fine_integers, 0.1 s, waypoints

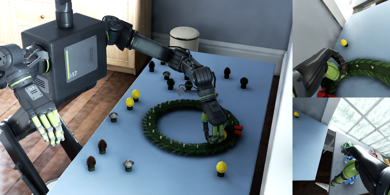R 382 -412 1075, 0 0 -100, 100 0 0, 96, tips 15 -12 123, 21 106 124, 4 106 125, -13 107 122, -28 104 102. L 590 152 843, 0 0 -100, -92 39 0, 27, tips 16 -26 124, 24 -66 125, 6 -68 125, -10 -43 56, -22 -42 51. Base. Camera 1235 -1046 1775, -54 68 -50, 78 63 2
38197,-41165,107527,-22193,-22204,28,9600,1496,-1205,12306,2111,10566,12424,395,10633,12532,-1254,10669,12162,-2815,10436,10223,58970,15193,84274,17337,-26170,-18,2681,1578,-2550,12399,2407,-6619,12534,569,-6844,12488,-1035,-4288,5595,-2209,-4214,5075,0,0,0

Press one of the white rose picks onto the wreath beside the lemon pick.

38217,-41178,107512,-22202,-22209,36,9600,1492,-1201,12307,2112,10562,12425,393,10631,12533,-1256,10666,12164,-2816,10434,10224,58994,15174,84259,17410,-26145,-72,1277,1897,-5325,11410,2190,-5124,12045,539,-5554,11999,-1071,-4238,5577,-2119,-4084,5177,-75,14,3
